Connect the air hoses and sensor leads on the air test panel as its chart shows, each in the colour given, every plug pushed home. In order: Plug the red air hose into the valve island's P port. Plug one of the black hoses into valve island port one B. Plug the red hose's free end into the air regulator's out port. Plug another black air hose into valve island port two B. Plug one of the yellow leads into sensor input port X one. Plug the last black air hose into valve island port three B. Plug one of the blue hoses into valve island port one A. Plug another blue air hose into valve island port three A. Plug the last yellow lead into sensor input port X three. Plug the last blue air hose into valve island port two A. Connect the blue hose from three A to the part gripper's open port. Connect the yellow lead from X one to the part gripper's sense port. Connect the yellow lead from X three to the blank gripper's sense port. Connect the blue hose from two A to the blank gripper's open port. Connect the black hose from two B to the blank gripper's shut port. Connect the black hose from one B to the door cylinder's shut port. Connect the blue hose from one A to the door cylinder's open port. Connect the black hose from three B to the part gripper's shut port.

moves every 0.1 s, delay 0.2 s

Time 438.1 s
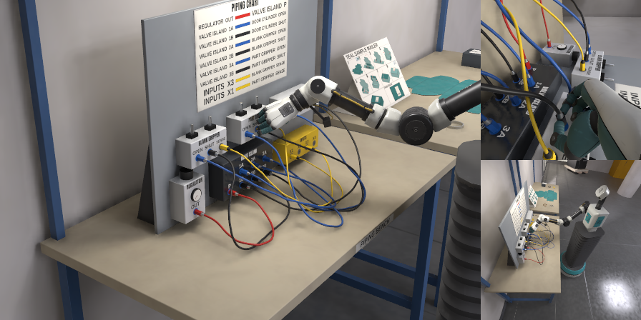C524 R514686731440564548441505419003t518533606i518558608m506544565r490542558l479540553e625667695

Rt500503498i501496498m500500501r500500501
R500496499500499500500t500507496i501493496
R500496499500497500500t501512494i502489494m500500499r500500499
R499496501500496500500l500501499
R498497501500496500500t501514493i503487492m500501498r499501498
R497497502t501517490i503485490m500501498r499501498l500501498
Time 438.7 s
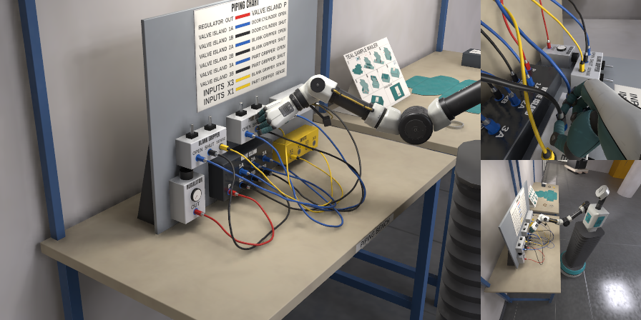C524 R514685731439564546443505418003t518533606i518558607m506544565r490542558l479541553e624667695

Rt501519489i504483489
Rt501522487i504481487
Rt501524485i504479485
Rt502525484i505478484
hold
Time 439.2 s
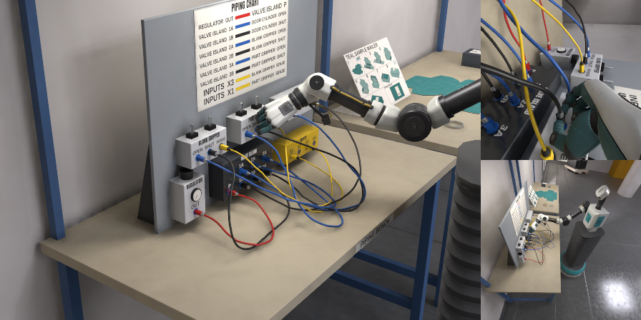C524 R513685732437564544446505416003t519534606i519558607m506545563r490543556l478542551e624665697

Rt501525483
hold
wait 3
R497497501
R496497502
R494497504
